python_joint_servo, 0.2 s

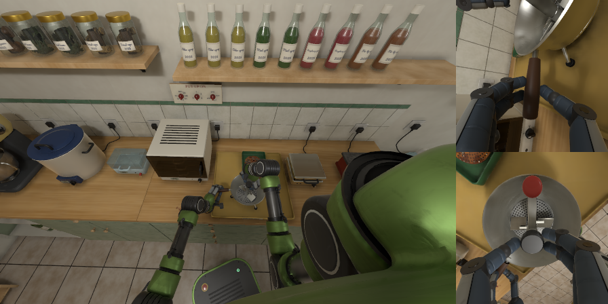R joints 17 -10 119 24 -77 142, 441 -288 1042, -1 -1 -100, -93 -37 1, 32, tips 0 -26 145, 12 23 146, -12 24 146. L joints -34 1 87 19 -68 -12, 489 -141 984, 55 -71 -44, -48 16 -87, 16, tips 0 18 145, 12 -16 146, -12 -15 146. Torso joints 824. Base. Camera 102 -29 1824, 58 -24 -78, -38 -92 0
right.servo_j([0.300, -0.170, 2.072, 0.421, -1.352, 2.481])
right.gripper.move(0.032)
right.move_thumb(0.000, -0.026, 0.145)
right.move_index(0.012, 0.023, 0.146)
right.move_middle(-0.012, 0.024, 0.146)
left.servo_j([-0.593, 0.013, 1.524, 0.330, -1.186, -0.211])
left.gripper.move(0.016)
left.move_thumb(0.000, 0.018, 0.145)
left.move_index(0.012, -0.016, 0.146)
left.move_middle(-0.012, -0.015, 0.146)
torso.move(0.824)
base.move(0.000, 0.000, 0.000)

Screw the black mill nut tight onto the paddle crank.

right.servo_j([0.372, -0.073, 1.978, 0.689, -1.699, 1.932])
right.gripper.move(0.037)
right.move_thumb(0.000, -0.027, 0.145)
right.move_index(0.012, 0.026, 0.146)
right.move_middle(-0.012, 0.026, 0.146)
left.servo_j([-0.594, 0.013, 1.526, 0.328, -1.186, -0.209])
left.gripper.move(0.002)
left.move_thumb(0.000, 0.003, 0.139)
left.move_index(0.012, -0.003, 0.141)
left.move_middle(-0.012, -0.002, 0.141)
